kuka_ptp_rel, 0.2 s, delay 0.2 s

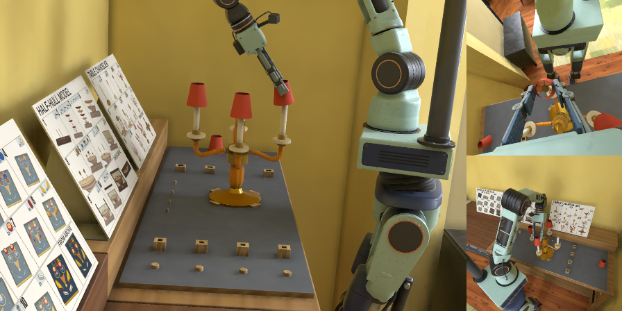R joints 26 24 43 104 -20 95 10, 339 -9 1153, -53 -26 -81, -28 95 -12, 45. Torso joints 440. Base. Camera 8 1759 1418, 24 -94 -26, -96 -26 6

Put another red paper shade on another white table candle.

PTP_REL {A1 0.25, A2 -0.18, A3 -0.08, A4 0.62, A5 -0.05, A6 -0.52, A7 -0.14}
GRIP(42.6)
